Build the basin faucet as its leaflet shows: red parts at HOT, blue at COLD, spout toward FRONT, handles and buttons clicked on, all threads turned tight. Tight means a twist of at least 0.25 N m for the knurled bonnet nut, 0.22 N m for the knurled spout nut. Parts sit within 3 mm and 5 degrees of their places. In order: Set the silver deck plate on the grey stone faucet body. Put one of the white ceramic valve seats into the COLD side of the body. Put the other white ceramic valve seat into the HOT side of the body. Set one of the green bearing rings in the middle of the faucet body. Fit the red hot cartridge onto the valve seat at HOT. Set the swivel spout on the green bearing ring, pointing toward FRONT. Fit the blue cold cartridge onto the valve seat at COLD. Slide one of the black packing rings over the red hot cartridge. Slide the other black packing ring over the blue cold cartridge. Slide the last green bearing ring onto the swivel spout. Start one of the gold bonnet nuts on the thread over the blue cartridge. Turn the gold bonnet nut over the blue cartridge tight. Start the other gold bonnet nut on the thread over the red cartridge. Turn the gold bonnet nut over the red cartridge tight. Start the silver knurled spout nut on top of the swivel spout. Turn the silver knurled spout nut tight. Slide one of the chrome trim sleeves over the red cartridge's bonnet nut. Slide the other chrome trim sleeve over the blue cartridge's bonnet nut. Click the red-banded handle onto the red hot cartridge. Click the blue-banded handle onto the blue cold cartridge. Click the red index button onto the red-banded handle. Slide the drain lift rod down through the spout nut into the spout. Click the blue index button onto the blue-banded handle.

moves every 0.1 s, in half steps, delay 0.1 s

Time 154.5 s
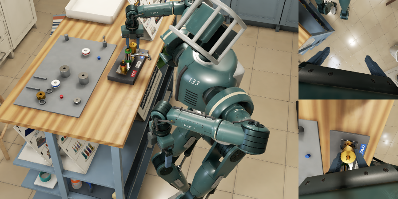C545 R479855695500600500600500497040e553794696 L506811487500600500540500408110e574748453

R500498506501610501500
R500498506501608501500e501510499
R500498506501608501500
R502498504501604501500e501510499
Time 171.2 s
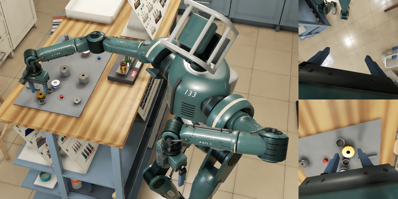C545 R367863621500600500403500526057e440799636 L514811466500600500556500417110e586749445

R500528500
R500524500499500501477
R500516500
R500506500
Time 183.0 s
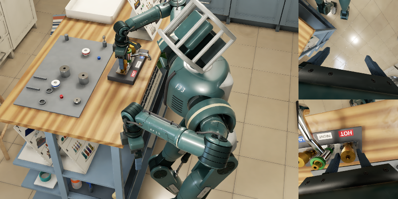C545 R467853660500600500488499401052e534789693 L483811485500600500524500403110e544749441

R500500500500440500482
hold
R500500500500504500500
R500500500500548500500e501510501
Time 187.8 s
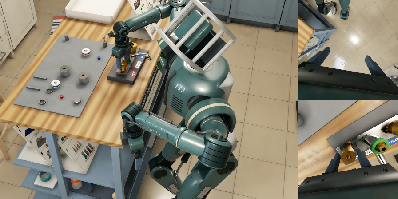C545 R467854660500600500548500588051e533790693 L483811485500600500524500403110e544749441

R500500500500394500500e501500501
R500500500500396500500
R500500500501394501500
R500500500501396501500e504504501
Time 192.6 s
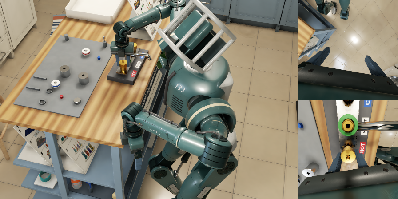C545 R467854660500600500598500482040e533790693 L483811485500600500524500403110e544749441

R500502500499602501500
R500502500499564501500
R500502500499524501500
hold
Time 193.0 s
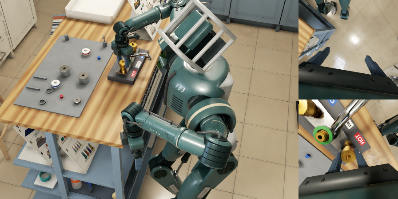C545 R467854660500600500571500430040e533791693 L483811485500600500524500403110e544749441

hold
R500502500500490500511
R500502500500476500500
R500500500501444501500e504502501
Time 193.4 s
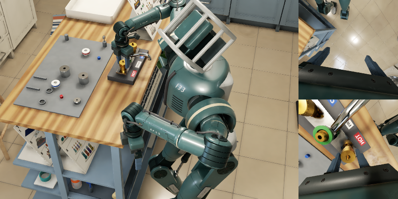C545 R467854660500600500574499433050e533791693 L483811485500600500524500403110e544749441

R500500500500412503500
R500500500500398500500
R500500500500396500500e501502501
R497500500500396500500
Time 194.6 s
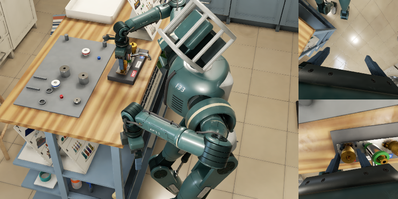C545 R467854660500600500511500599051e533791693 L483811485500600500524500403110e544749441

R500500500500396500500e500500500
R500500500500396500500
R500500500500394500500
R500500500501394501500e500502500
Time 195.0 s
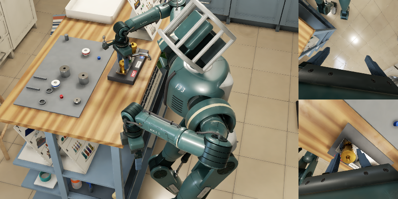C545 R467854660500600500437500578051e533790693 L483811485500600500524500403110e544749441

R500500500500396500500
R500500500500396500500
R500500500500396500500e500500500
R500500500500394500500
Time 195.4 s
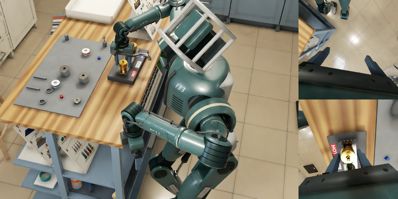C545 R467854660500600500401500511051e533789693 L483811485500600500524500403110e544749441

R500500500500394500500
R500500500500396500500e500500500
R500500500500396500500
R500500500500396500500
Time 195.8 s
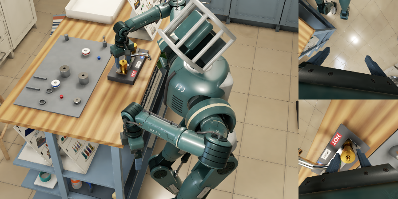C545 R467854660500600500422500438051e533789693 L483812485500600500524500403110e544749441

R500500500500396500500e501504501
R500500500500396500500
R500500500501398501500
R500500500501416501500
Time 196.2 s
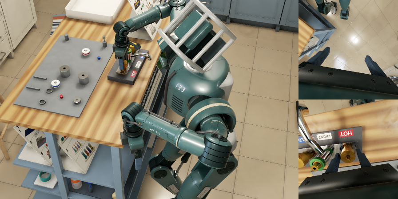C545 R467854660500600500488500401051e533790693 L483811485500600500524500403110e544749441

R500500500500440500483
hold
R500500500500504500500
R500500500500550500500e500506500
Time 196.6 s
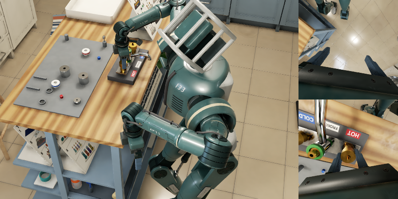C545 R467854660500600500523500403040e533789693 L483811485500600500524500403110e544749441

R500500500500590500500
R500500500500606500491
R500500500499608499500e501506501
R500500500499610499500
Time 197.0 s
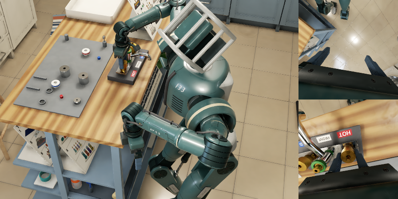C545 R467854660500600500460500408040e533789693 L483811485500600500524500403110e544749441

R500500500500610500500
R499500499499610501500
R499500499499610501500e504506501
R499500499499608501500
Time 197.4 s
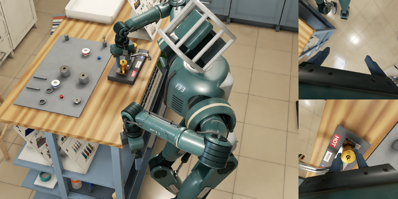C545 R467854660500600500406500466040e533789693 L483811485500600500524500403110e544749441

R499500499499610501500
R499500499499610501500
R499500499499608501500e504508501
R499500499499608501500
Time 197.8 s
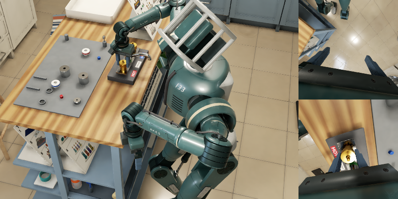C545 R468854660500600500411500545040e533789693 L483811485500600500524500403110e544748441

R499500499499610501500
R499500499499610501500
R499500499499610501500e499504499
R499500499500610500500
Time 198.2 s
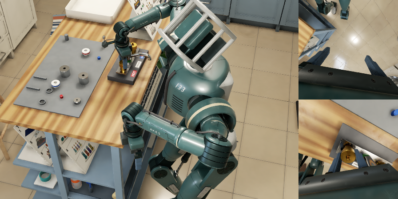C545 R468854660500600500472500596040e533790693 L483811485500600500524500403110e544748441

R499500499500610500500
R499500499499610501500e499502499
R499500499499610501500
R499500499499610501500e500506500
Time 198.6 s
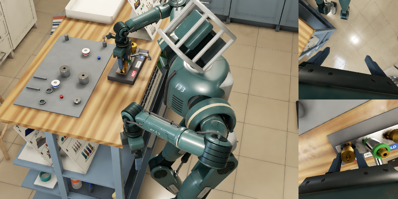C545 R468854660500600500551500586040e533790693 L483811485500600500524500403110e544749441

R499500499499610501500
R499500499499610501500
R500500500499608501500e503504500
R500500500499608501500
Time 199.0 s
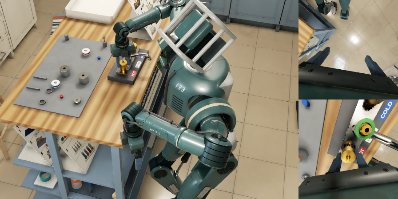C545 R467854660500600500598500521040e533790693 L483811485500600500524500403110e544748441

R500500500499610501500
R500500500499610501500e504504501
R500500500499602501500
R500500500499564501500
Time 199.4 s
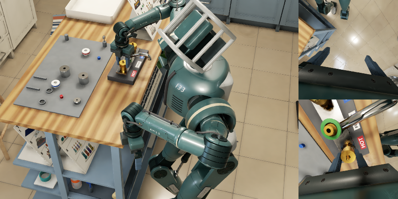C545 R467854660500600500583500444040e533791693 L483811485500600500524500403110e544749441

R500500500500524500500
hold
hold
R500500500500490500511
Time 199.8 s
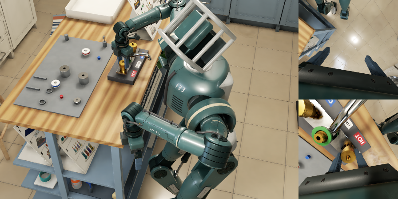C545 R467854660500600500570500429040e533791693 L483811485500600500524500403110e544749441

R500500500500476500500
R500500500500442500500
R500500500500408500500e501502501
R500500500500390500500
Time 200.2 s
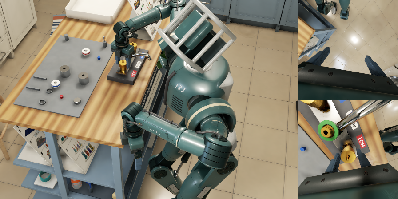C545 R467854660500600500589500454051e533791693 L483811485500600500524500403110e544749441

R500500500501388501500
R500500500501390501500e500500500
R500500500500390500500
R500500500500388500500
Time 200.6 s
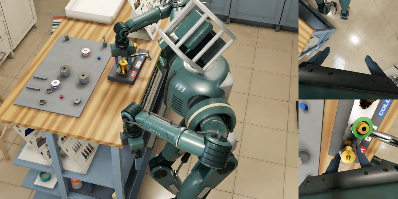C545 R467854660500600500594500534051e533791693 L483811485500600500524500403110e544749441

R500500500500388500500e501504501
R500500500500388500500
R499500501500388500500
R500500500500388500500
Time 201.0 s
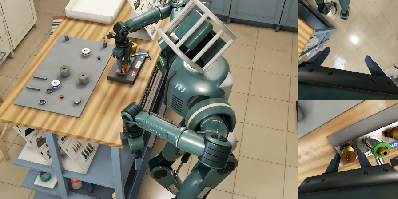C545 R467854660500600500537500593051e533791693 L483811485500600500524500403110e544749441

R499500499501390501500e501504501
R500500500501390501500
R500500500500390500500
R500500500500388500500
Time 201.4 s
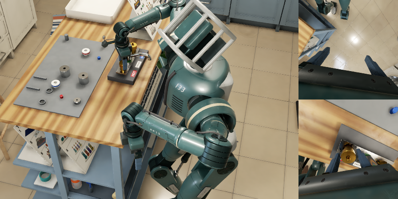C545 R467854660500600500457500590051e533790693 L483811485500600500524500403110e544749441

R500500500500388500500e500502500
R500500500500390500500
R500500500500390500500
R500500500500390500500e501502501
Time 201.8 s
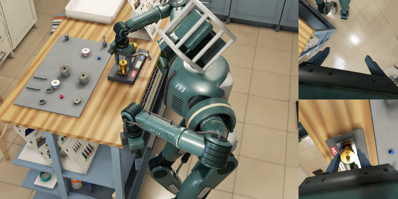C545 R467854660500600500404500529051e533790693 L483811485500600500524500403110e544749441

R500500500500388500500
R500500500500388500500
R500500500500390500500
R500500500501390501500e499500499
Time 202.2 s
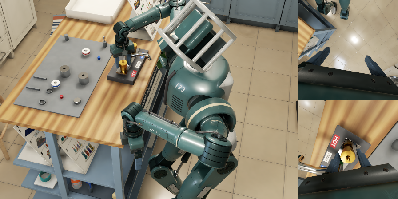C545 R467854660500600499414500449051e533789693 L483811485500600500524500403110e544748441

R500500500501388501500
R500500500500388500500
R500500500500392500500e501504501
R500500500500412500500
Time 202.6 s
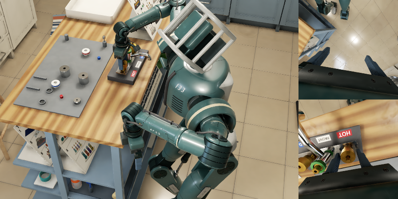C545 R467854660500600500480500402051e533789693 L483811485500600500524500403110e544749441

R500500500500440500483
hold
R500500500500504500500
R500500500500550500500
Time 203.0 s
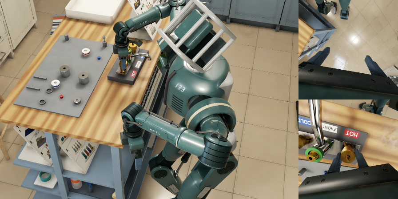C545 R467854660500600499515499401040e533789693 L483811485500600500524500403110e544748441

R500500500500590500500
R500500500500608500500e500504500
R501500499500612500492
R501500499500612500500
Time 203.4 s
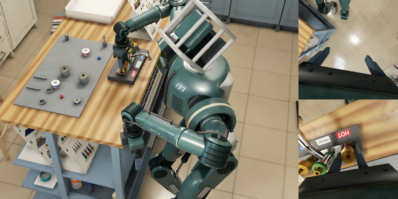C545 R467854660500600500452500412040e533789693 L483811485500600500524500403110e544748441

R501500499499610499500e500504500
R500500497499610499500
R500500497500610500500
R500500497500610500500e497502500
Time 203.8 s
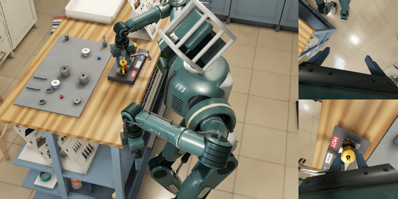C545 R467854660500600500403500475040e533790693 L483811485500600500524500403110e544749441

R500500497499612499500
R500500497497612500500
R499500499499610501500e500504500
R499500499500610500500
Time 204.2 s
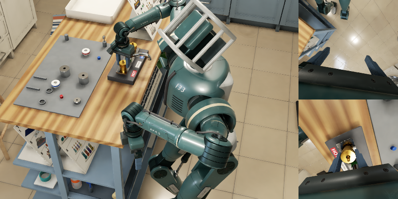C545 R468855660500600500417500555040e533789693 L483811485500600500524500403110e544749441

R499500499499612499500
R499500499497612500500e499502499
R499500499499610501500
R499500499499612501500e500508500
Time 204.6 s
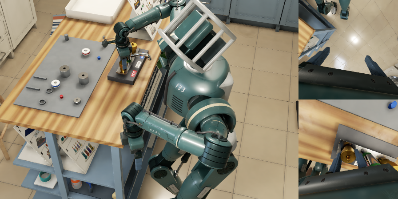C545 R468855660500600500484500599040e533790693 L483812485500600500524500403110e544749441

R499500499499612501500
R497500500499612501500
R497500500499610501500e500504500
R497500500499610501500
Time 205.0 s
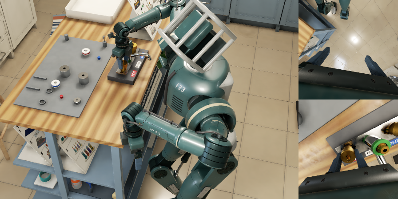C545 R468855660500600500562500579040e533790693 L483811485500600500524500403110e544748441

R497500500499608501500
R497500500499594501500
R499500501499574501500e504508501
R500500500499554501500
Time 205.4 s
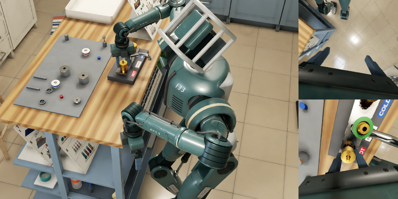C545 R467855660500600500598500519040e533790693 L483811485500600500524500403110e544749441

R500500500499538501500
R500500500499526501500
R499500501500518500500
hold
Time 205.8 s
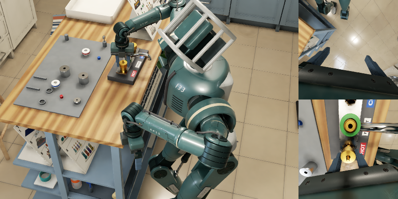C545 R467855660500600500600500495041e533791693 L483811485500600500524500403110e544749441

hold
R500500500500528500500
R500500500500552500500
R499500499499550501500
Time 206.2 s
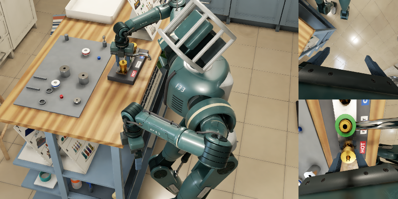C545 R468855660500600500598500480040e533791693 L483811485500600500524500403110e544749441

R499500499500536500500
R500500500500528500500
R500500500500518500500
R499500501500512500500
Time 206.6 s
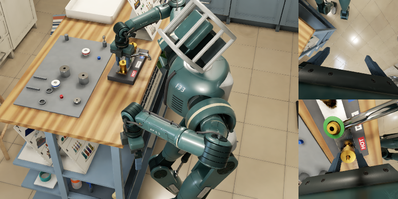C545 R467855660500600500591500459041e533791693 L483811485500600500524500403110e544749441

hold
hold
R500500500500502500510
hold
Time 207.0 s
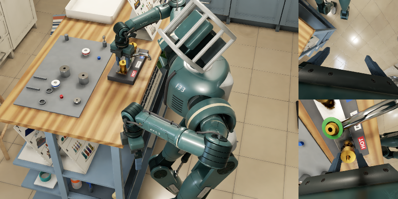C545 R467855660500600500590500457041e533791693 L483811485500600500524500403110e544749441

hold
hold
hold
hold
R500476500
